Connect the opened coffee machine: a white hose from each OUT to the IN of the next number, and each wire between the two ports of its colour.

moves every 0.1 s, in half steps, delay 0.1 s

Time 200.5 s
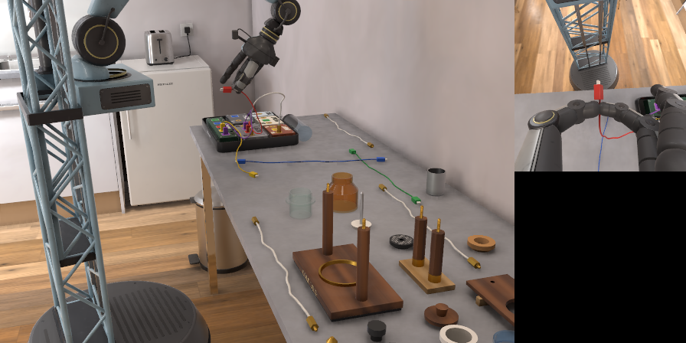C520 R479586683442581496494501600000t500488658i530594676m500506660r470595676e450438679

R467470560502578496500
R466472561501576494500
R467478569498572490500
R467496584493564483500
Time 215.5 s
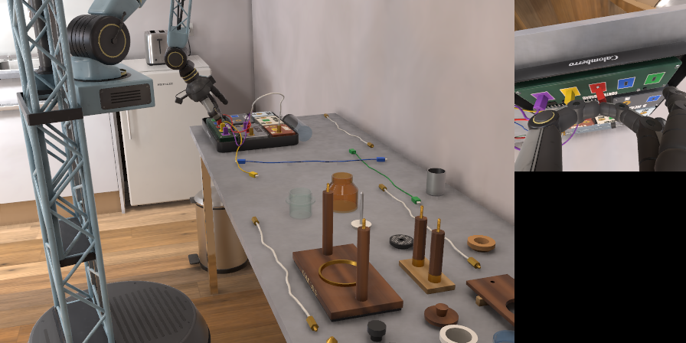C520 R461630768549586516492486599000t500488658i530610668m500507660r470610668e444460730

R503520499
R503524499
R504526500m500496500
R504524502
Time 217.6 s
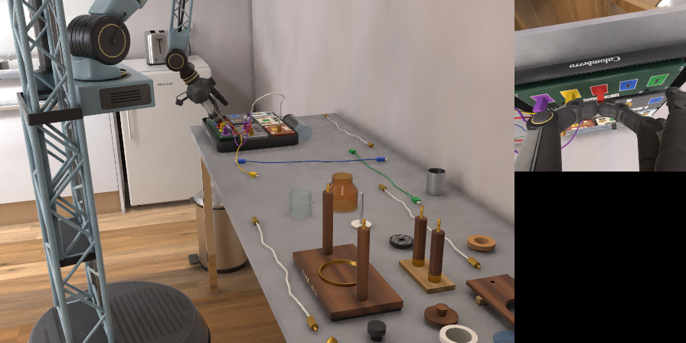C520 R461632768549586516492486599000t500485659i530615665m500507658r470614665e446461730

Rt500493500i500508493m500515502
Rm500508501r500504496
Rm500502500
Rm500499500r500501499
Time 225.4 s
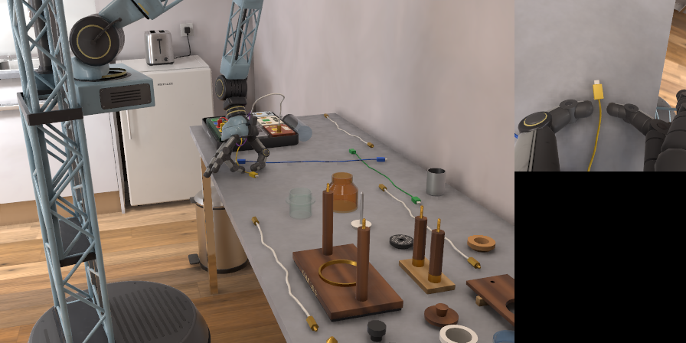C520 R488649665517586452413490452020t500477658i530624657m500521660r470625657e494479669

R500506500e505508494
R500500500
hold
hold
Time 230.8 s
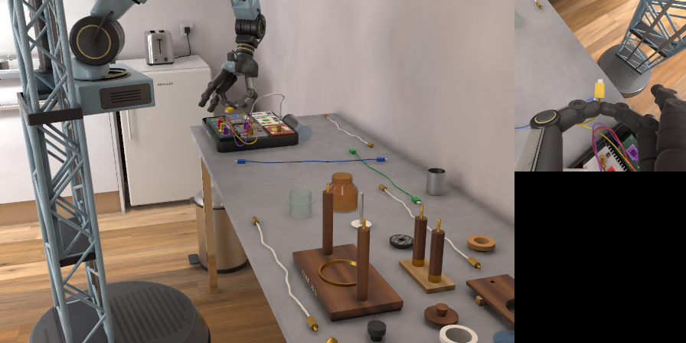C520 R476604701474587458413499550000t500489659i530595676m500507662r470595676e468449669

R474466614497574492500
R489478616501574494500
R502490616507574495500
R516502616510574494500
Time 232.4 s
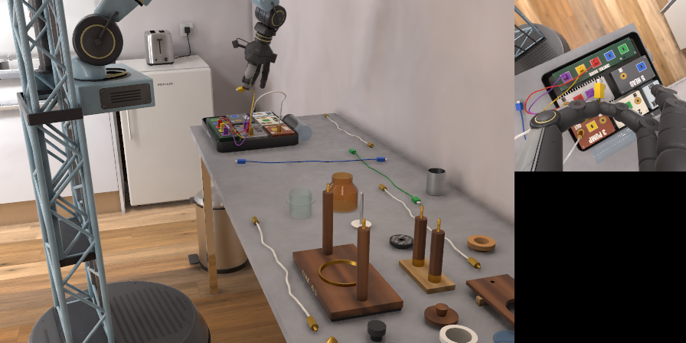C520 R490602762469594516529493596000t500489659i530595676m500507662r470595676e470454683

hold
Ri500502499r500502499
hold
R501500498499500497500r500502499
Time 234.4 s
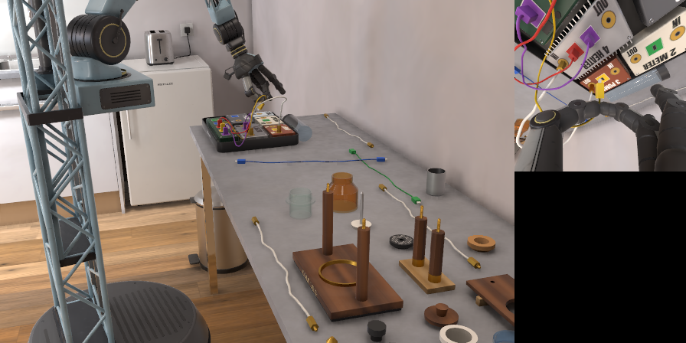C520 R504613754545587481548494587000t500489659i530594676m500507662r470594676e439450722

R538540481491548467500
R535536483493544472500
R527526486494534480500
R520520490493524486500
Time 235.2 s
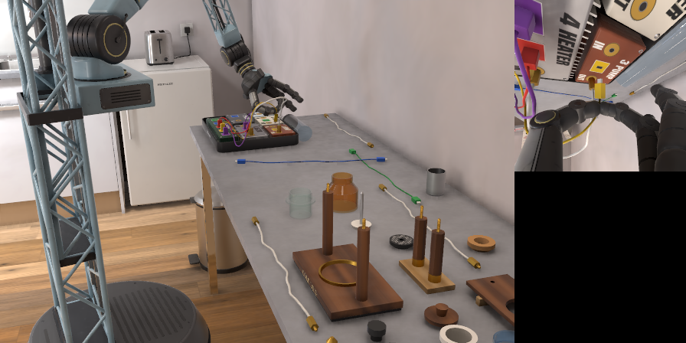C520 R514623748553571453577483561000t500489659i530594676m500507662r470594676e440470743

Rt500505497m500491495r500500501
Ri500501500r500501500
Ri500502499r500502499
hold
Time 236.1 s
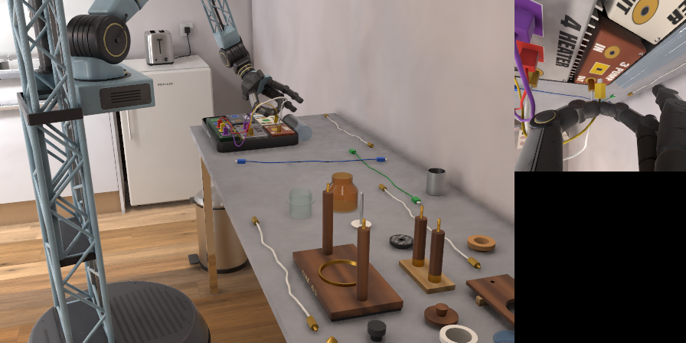C520 R514624749555571455574483565000t500489659i530597675m500507662r470597675e439471744

R500516504499484502500
R504512500
R506508496
R508508493
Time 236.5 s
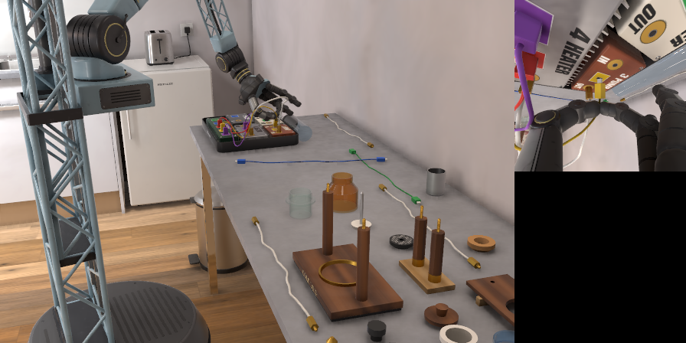C520 R514628750558571461567485573000t500489659i530597675m500507662r470597675e438473746

hold
R504504497
R500502500
R500504500
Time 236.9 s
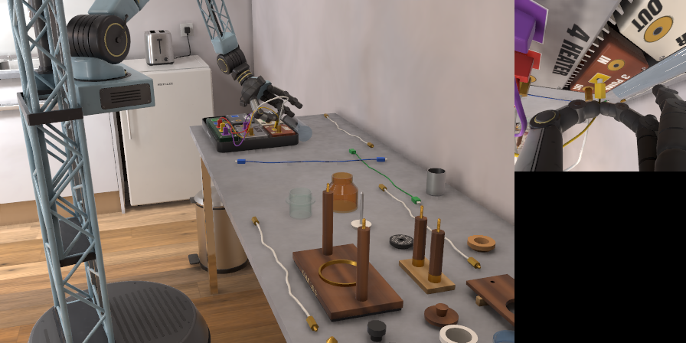C520 R515629749558571461567484572000t500489659i530597675m500507662r470597675e438474747

R499502502503498504500
R500502500507498508500
R500500500512498517500t500506496m500490494
R502500501517498526500t500507496i500499500m500489493r500499500
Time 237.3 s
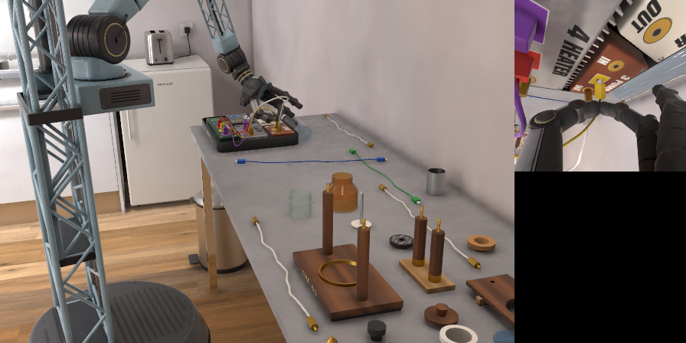C520 R515629750557573463567485573000t500489659i530597675m500507662r470597675e439473745

R502500501521496530500i500498501m500488492
R502500501523496531500t500508495m500487492r500498501
R502502501523498531500t500509495m500485491
R503502504523498531500
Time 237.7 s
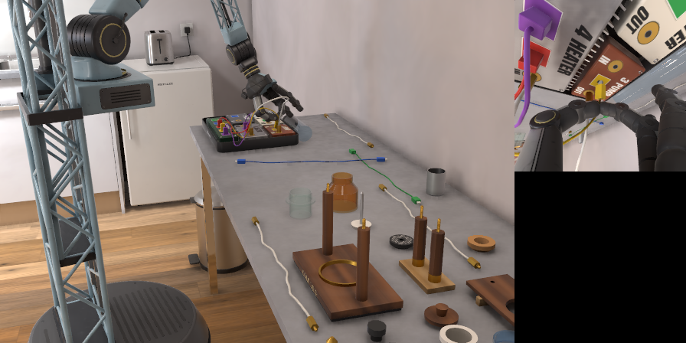C520 R515629750543586474568488572000t500489659i530596676m500507662r470596676e449465732

R504502502523498531500e570486409
R504502502521498530500e566492414
R503504504520498527500e563500419
R502506501518498527500i500499500e559506422
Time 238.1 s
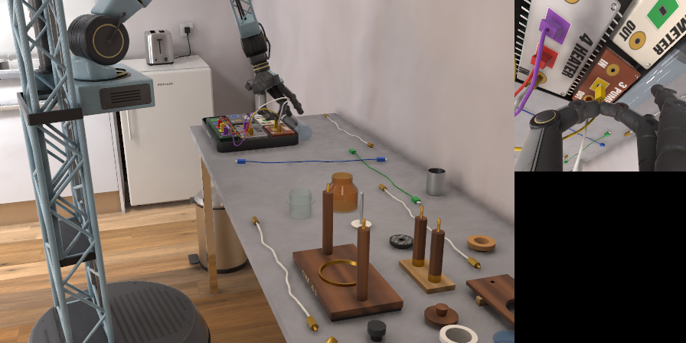C520 R515629750525596488569491572000t500489659i530595676m500507662r470595676e462462715

R502504501519500525500e555510427
R502504501517500524500
R502506501516500521500
R500506500516500521500
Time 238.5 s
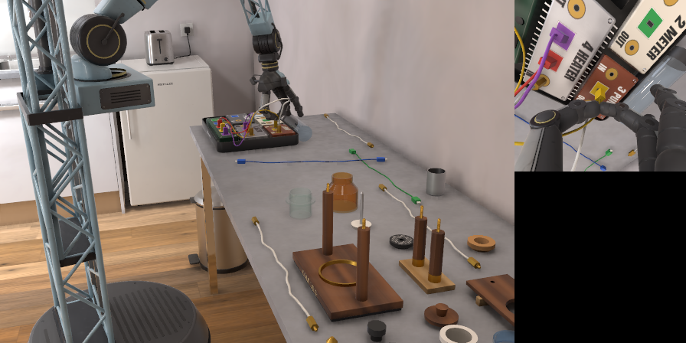C520 R514629751509600499570494571000t500489659i530594676m500507662r470595676e472463701

R500506500516500519500
R502506501512500517500
R502506501508500511500
R500504500505500507500
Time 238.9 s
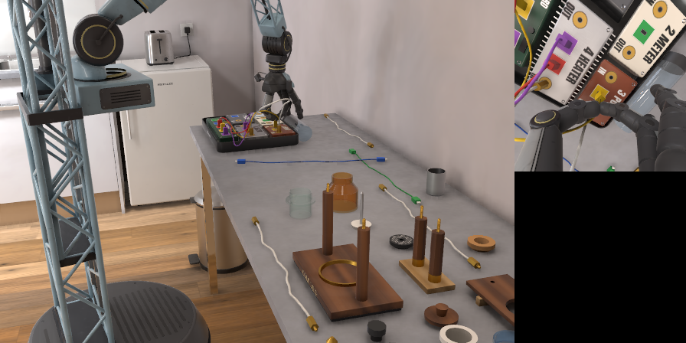C520 R515630751496600509570496571000t500489659i530594676m500507662r470595676e482468686

hold
hold
R499486502500502500500
R499470502500506500500
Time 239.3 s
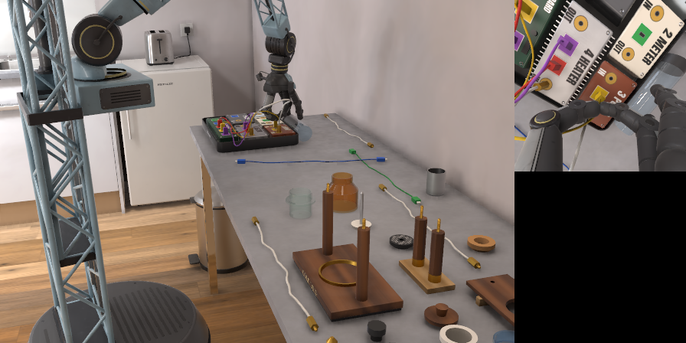C520 R515630751494599511570497571000t500489659i530594676m500507662r470595676e485469683

R498470504498518499500
R498484504496532498500t500507496m500489493r500499500
R497496507496546500500t500506496m500490494
R498496508496554500500t500507496m500489493
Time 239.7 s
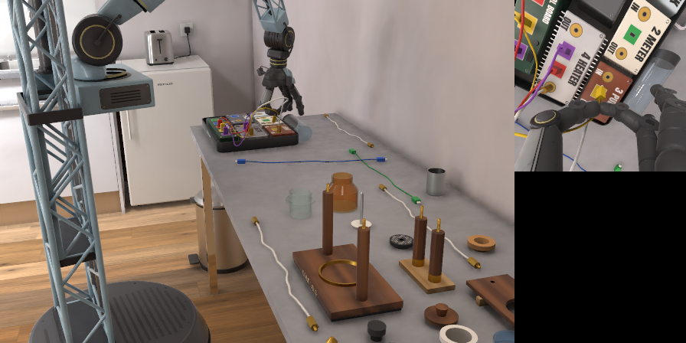C520 R514625752495599511578497562000t500489659i530594676m500507662r470594677e480465685

R497496505494558499500t500507495m500487492r500501500
R498496508494558499500t500508495m500486492
R497498510494558499500m500485491
R497498507493556501500
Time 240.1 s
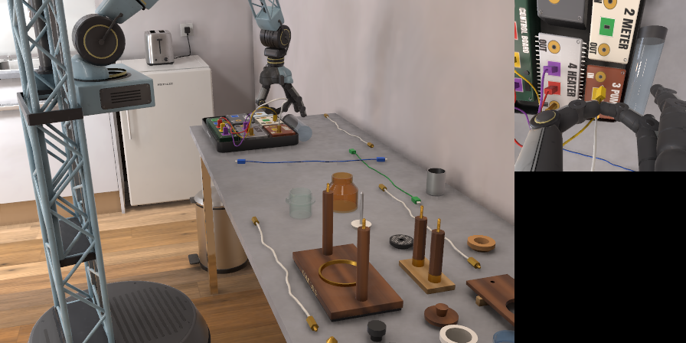C520 R514625753499600508597499526000t500489659i530594676m500507662r470595676e474461695

R493498505488554501500t500509494
R492500503483554499500
R490502502479554499500e460506574
R491502500475552501500
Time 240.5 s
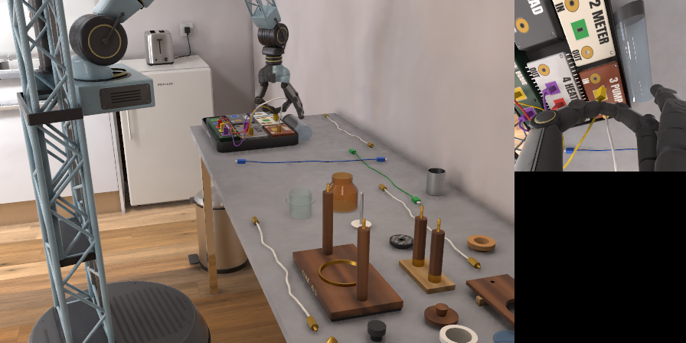C520 R513625754500600500599500486000t500489659i530594676m500507662r470595677e466460707

R490502497476552504500
R490504497477550507500
R491504500480540506500
R496504498485528504500
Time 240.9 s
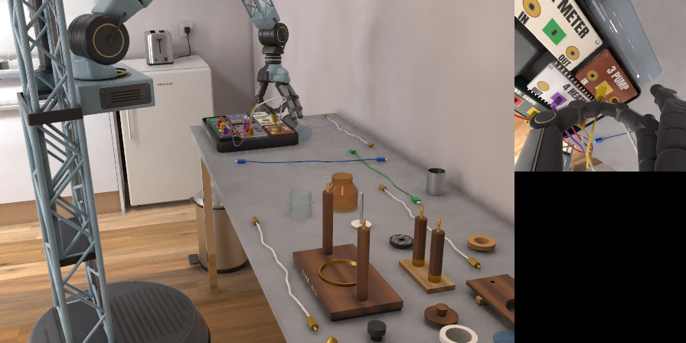C520 R511625754495599485587497450000t500489659i530594676m500507662r470595677e461464719

R498502499492518503500
R498500499496510503500
R499500497496504503500t500508495m500487492
Rt500506496m500490494r500499500
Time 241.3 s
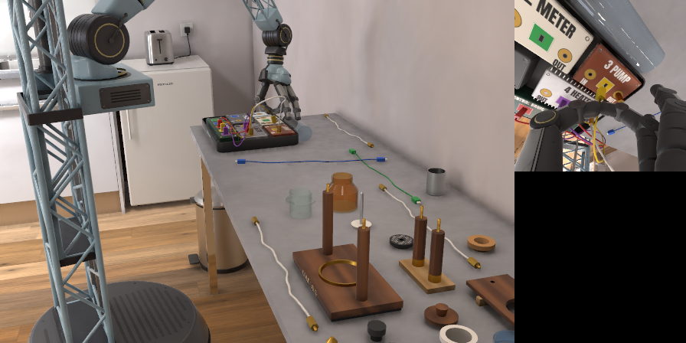C520 R510625753489597479578495438000t500489659i530594676m500507662r470595677e461467723

R500500500500500500500t500505497i500501500m500491495r500500499
Ri500502499r500502499
Ri500502499
Ri500502499r500503499
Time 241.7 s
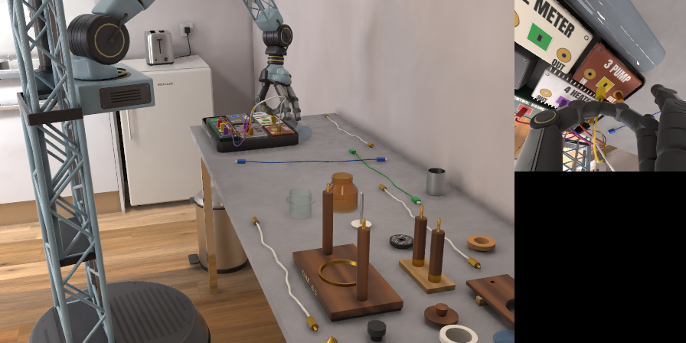C520 R510625753489597478578495438000t500489659i530595676m500507662r470595676e461468724

hold
R500500500498500499500
R502502501491500496500
R503504504486502493500
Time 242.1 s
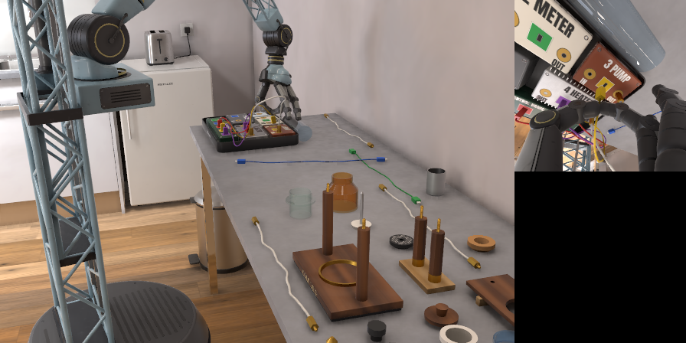C520 R510625753489597478578494438000t500489659i530597675m500507662r470597675e461468724

R501506507483502494500
R503506504483500494500r500499500
R501508498489500495500
R498508495r500501500
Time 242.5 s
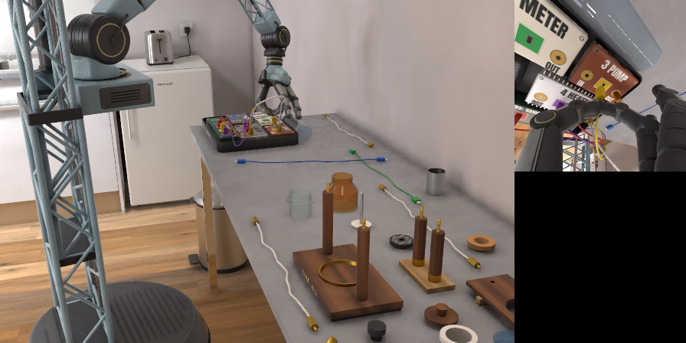C520 R511627754493594467577485438000t500489659i530597675m500507662r470597675e457472732

R497508492
R499508493
R499506497i500501500
R499504497
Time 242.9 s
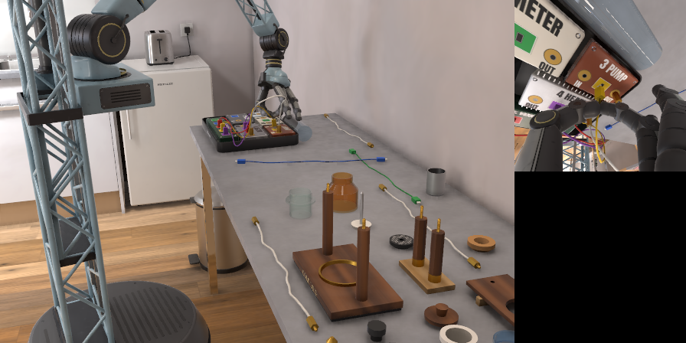C520 R510628752494594466577482438000t500489659i530597675m500507662r470598675e457473733

R501504498
hold
R502502501496500503500
R503500499491502505500i500499500m500490494r500499500
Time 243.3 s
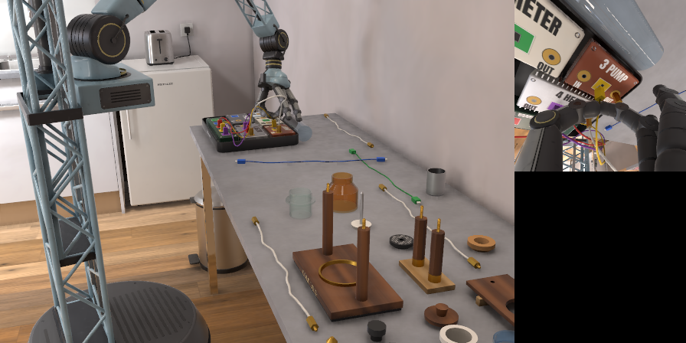C520 R510629752494594466577482438000t500489659i530598675m500507662r470598675e457473733

R507502499485502508500t500506496i500498501m500489493
R511500501481504511500t500507496m500488493r500498500
R511500501479504512500t500508495i500498501m500487492r500498501
R510502498480504510500m500486491
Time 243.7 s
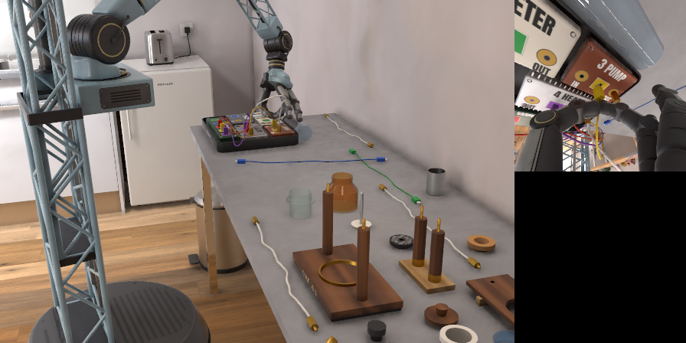C520 R512629752489590458577481439000t500489659i530596676m500507662r470596675e459479736

R505502498488502507500t500509495m500485491
R502500501494502504500
R500500500
Rt500508495i500499500m500487492r500499500
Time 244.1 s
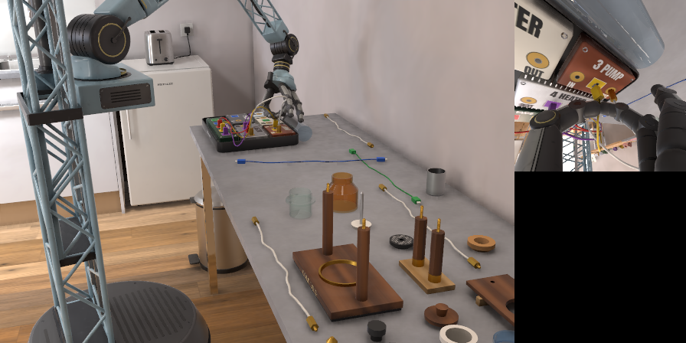C520 R513628752483585450576479439000t500489659i530595676m500507662r470595676e461485739

Rt500506496m500490494
Rt500505497i500501500m500491495r500500499
R500494500i500502499r500502499
R500480500498500499500i500502499r500503499
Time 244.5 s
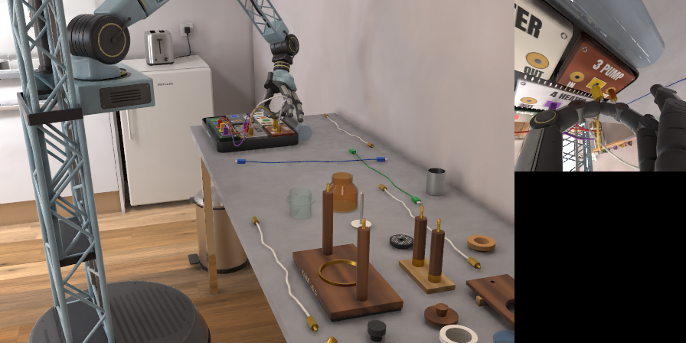C520 R513629752483585449576479439000t500489659i530595676m500507662r470594676e461486739

R500474500492502498500i500502499
R498482499481504498500
R498496499479504499500
R500500500483502499500t500506496i500499500m500490494r500499500
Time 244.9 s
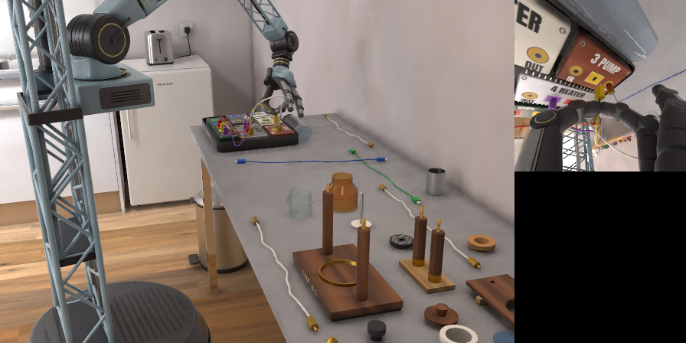C520 R513625751483582445575475439000t500489659i530597675m500507662r470597675e459486741

Rt500505497i500498501m500491495r500498501
R501498498496500498500i500499500r500499500
R500500500r500501500
Ri500501499
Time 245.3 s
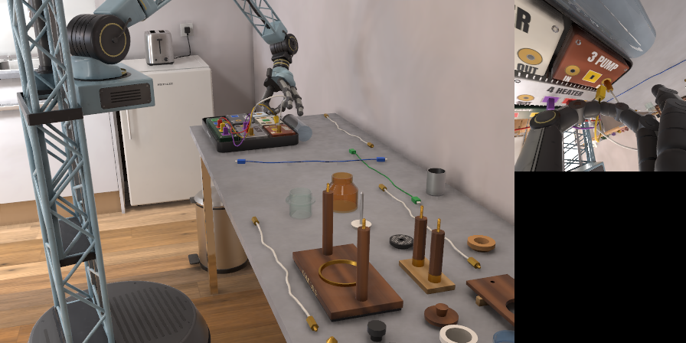C520 R513624751483577439574469441000t500489659i530596676m500507662r470596676e458490744

hold
Ri500502500
Ri500501500
R497502501506498501500
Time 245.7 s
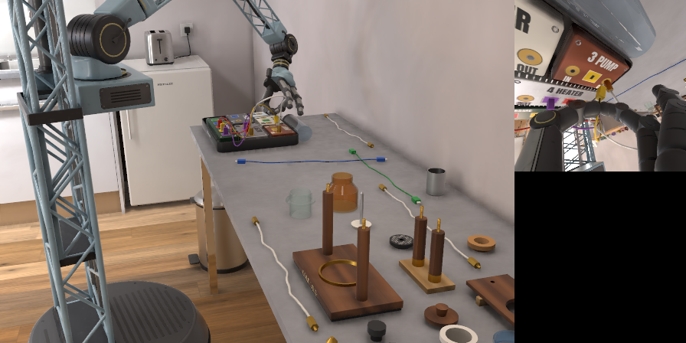C520 R513624751483577439574469441000t500489659i530597675m500507662r470597675e458490745

R495506506516496499500
R492508507524494496500
R490508511529494494500t500506496i500499500m500490494
R491510509527496495500m500489493r500499500
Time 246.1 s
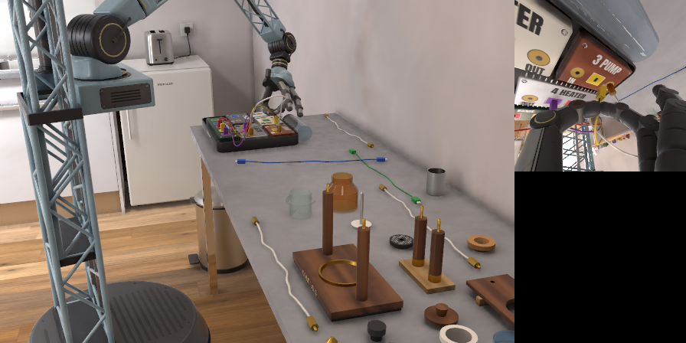C520 R512626753486583446576474440000t500489659i530597675m500507662r470597675e458485742

R493510501517498497500t500507495i500498501m500488492r500498501e505474476
R495512496t500508495m500487492
R497510492t500506496i500498501m500490494r500498501
R497508492t500505497i500499500m500491495r500499500
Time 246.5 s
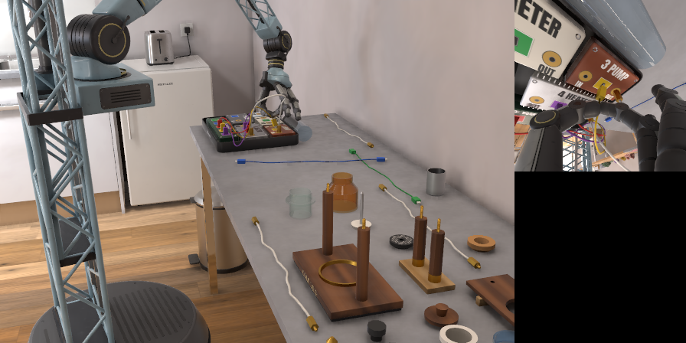C520 R510628754489589456576480439000t500489659i530596676m500507662r470596676e458479737

R498506495i500501500r500501499
R501504498i500502499r500502499
Ri500502499r500503499
R503502499m500490494r500501500
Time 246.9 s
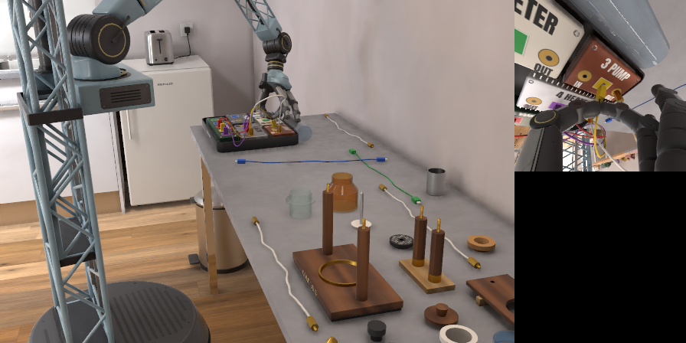C520 R510629753489589456576480439000t500489659i530596676m500507662r470596676e458479737

R504502497497500501500t500506496i500499500m500489493r500499500
R505502498494502504500t500507496m500488493r500498501
R508500497492502507500t500508495i500499501m500487492
R509500495489502508500m500486491
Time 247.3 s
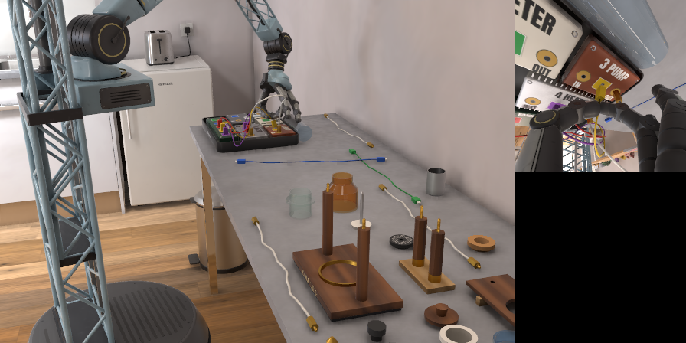C520 R510629753488588455576479439000t500489659i530595675m500507662r470596676e459481738

R511500496489502510500t500509495m500485491r500499500
R511502496489504510500
R511502496489504510500i500499500
R507502495490502506500
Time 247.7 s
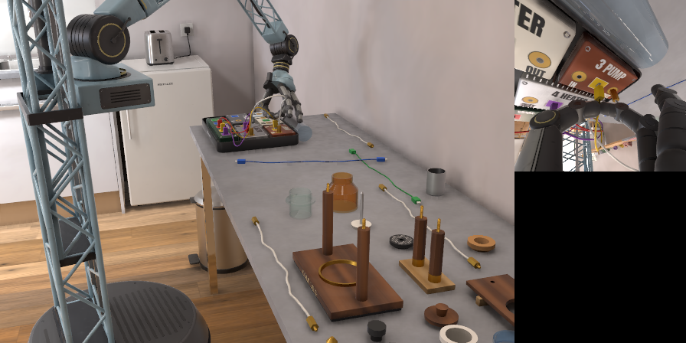C520 R512629752481584449576480439000t500489659i530595676m500507662r470595676e462487739

hold
R500502500
hold
hold
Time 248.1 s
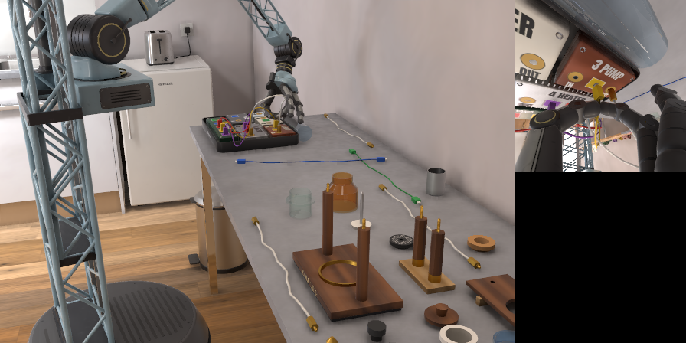C520 R513629751478581446576479439000t500489659i530594676m500507662r470595676e463490740

R500504500t500507495m500488492
R498508499t500506496m500489493
R498512499m500490495
R498514499t500505497i500501500m500491495
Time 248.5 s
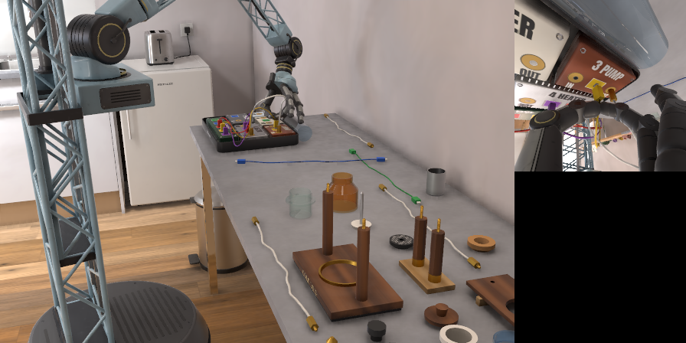C520 R513629751479581446576479439000t500489659i530594676m500507662r470595676e463490740

R498514499i500503499m500492496r500502499
R497518496t500504498i500505498r500505498
R498520495i500506497m500493496r500507497
R498522495i500507497m500493497r500507497
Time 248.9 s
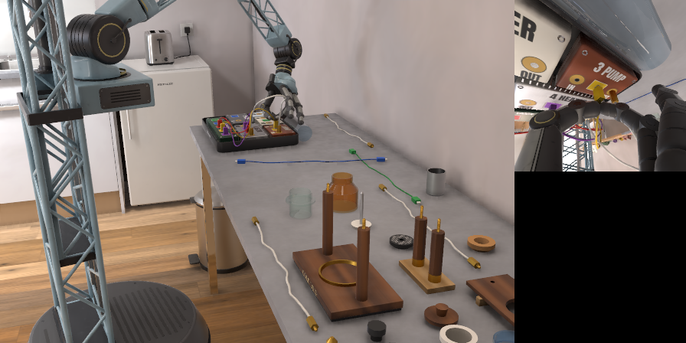C520 R513630752479581446576479439000t500489658i530597675m500507661r470596675e464491741

R501524494i500506497r500506497
R501526494i500505497r500505497
R501524494i500504497r500505497
R501528494
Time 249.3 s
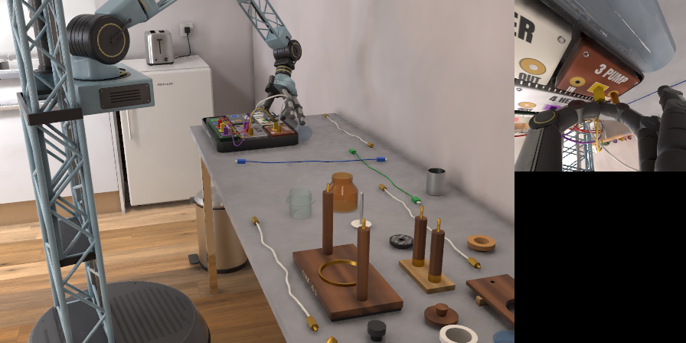C520 R512632752479582446576480439000t500489657i530605672m500508660r470604672e464492741

R501532494t500503500i500503498r500503498
R501536494
R504502502500500500500i500502499r500502499
R504502500497500501500m500492499
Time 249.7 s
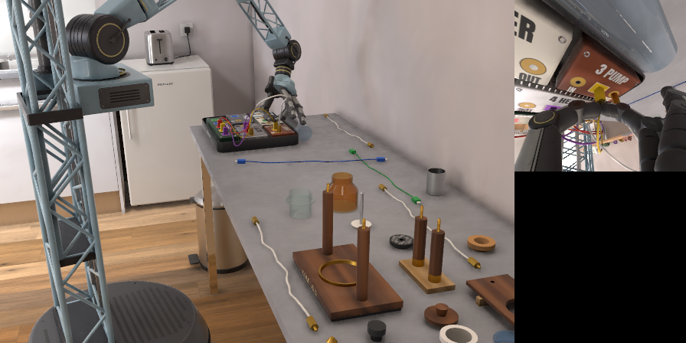C520 R512632752479582447576480439000t500490656i530608669m500509659r470608669e464492741

hold
hold
hold
hold
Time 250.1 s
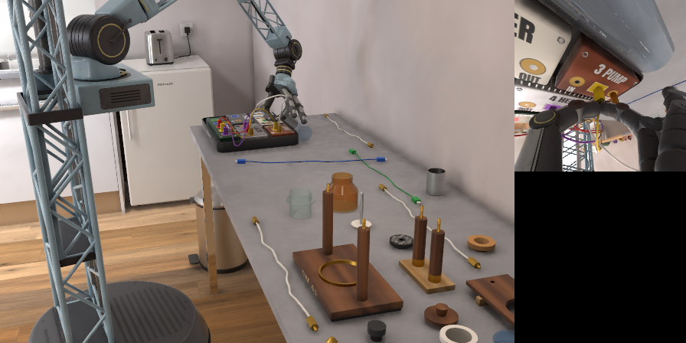C520 R513632752478582446576480439000t500489658i530610668m500507661r470610669e464491741

R500504496
R500500496i500501500
R500496496r500501499
R501496498
Ri500501499
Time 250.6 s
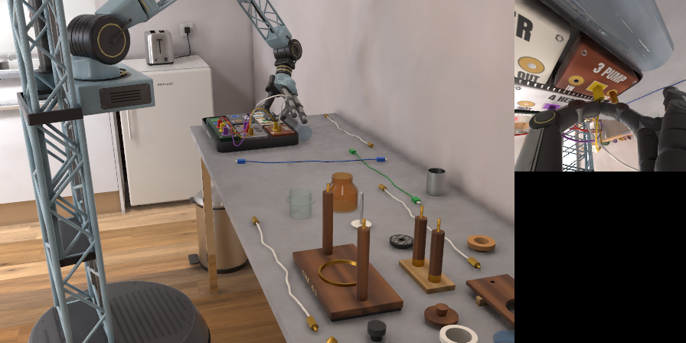C520 R513631751478581446576480439000t500489659i530611668m500507662r470610668e463491741

R500498500i500502498
hold
Ri500499500
hold
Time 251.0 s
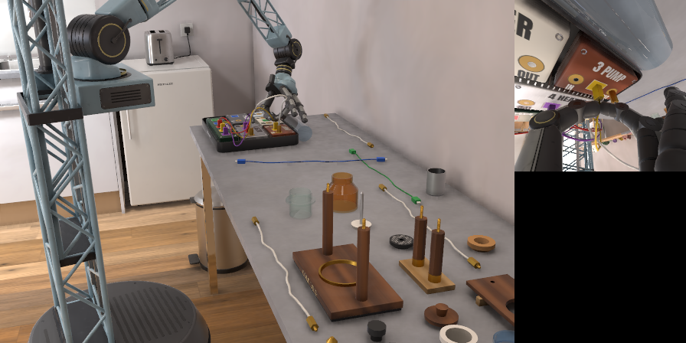C520 R513631751478581446576479439000t500489659i530612667m500507662r470610668e463491741

R500500500t500500498i500502499m500499497r500504498
Rt500494499i500510493m500507498r500510493
Rt500489499i500512491m500513498r500512490
Ri500510492m500512500r500509492
Rr500506495
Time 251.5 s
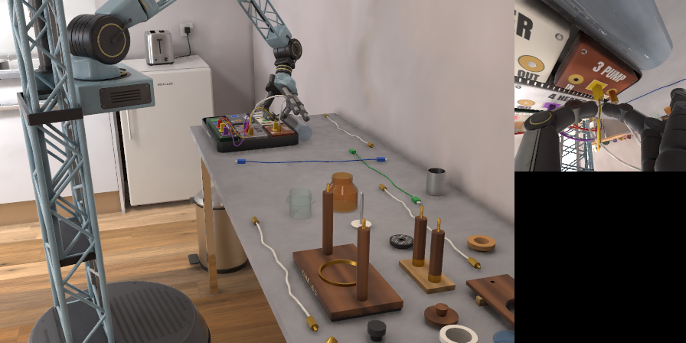C520 R513631751478581446576479439010t500482658i530621661m500515660r470620660e463491741

hold
hold
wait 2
R502498501
R513488515
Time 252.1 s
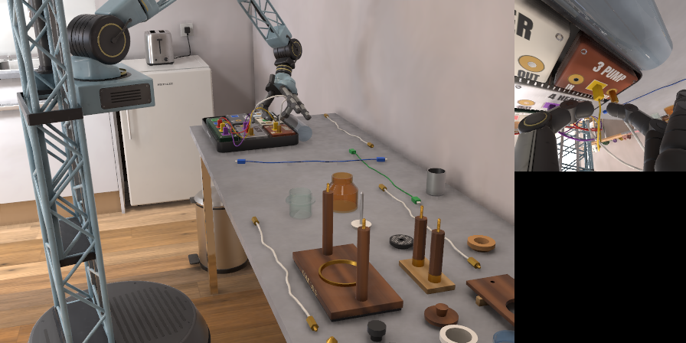C520 R513631751478581446576479439019t500478658i530625657m500520660r470625657e463491741

R526474530500498500500
R542458538505490498500
R556448536512478494500
R570438525520466492500
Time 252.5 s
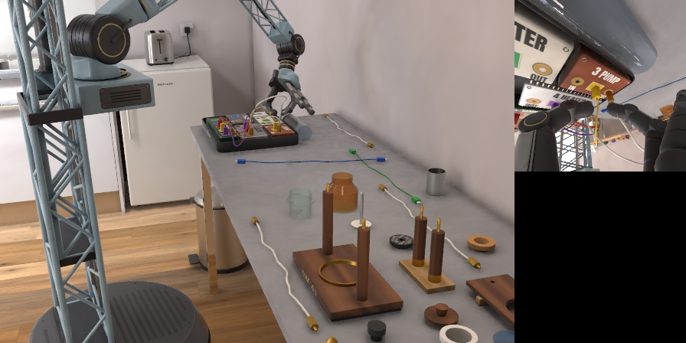C520 R518626756480582446578480441019t500478658i530625657m500520660r470625657e464491741

R577440510525456490500
R576450476529452490500
R569464440528454491500
R559480404527456495500
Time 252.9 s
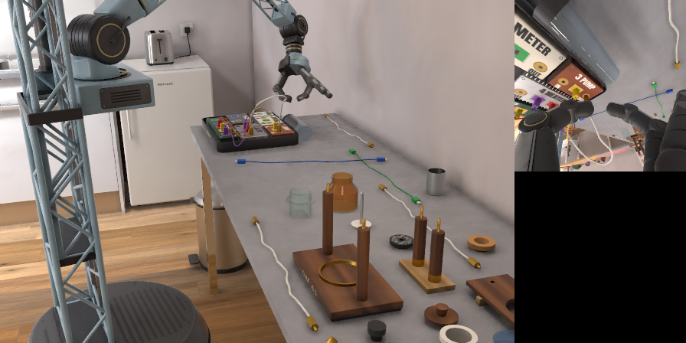C520 R533615758499590457591483462019t500478658i530625657m500520660r470625657e462479733

R552492383526458497500
R544498375525462499500e519434396
R542498380524464500500e514448411
R541500391521466501500e514464420
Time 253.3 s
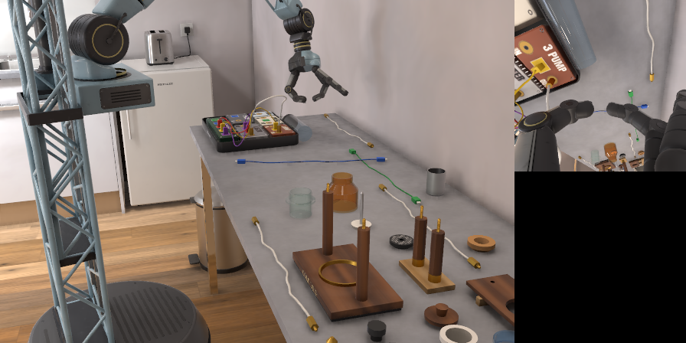C520 R544612737511596476598485488019t500478658i530625657m500520660r470625657e465464713

R540500397521470501500e520474421
R539498399521472503500e527482415
R539498399518472504500e533490407
R537504400517470506500e537500405
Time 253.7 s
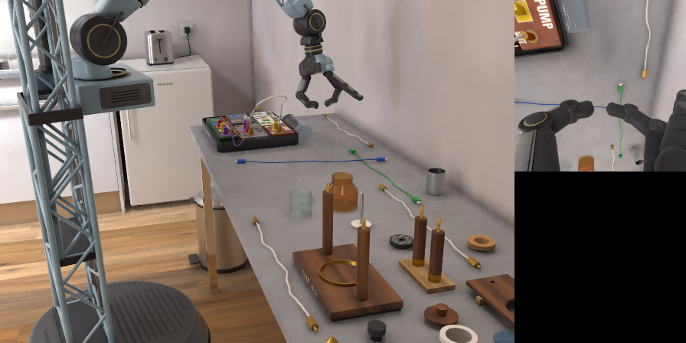C520 R552612716513599494599487509019t500478658i530625657m500520660r470625657e469458697

R538506398517472506500e539506405
R539510395517474506500e540514411
R540516393516474508500e543524419
R540524388516476508500e546536431
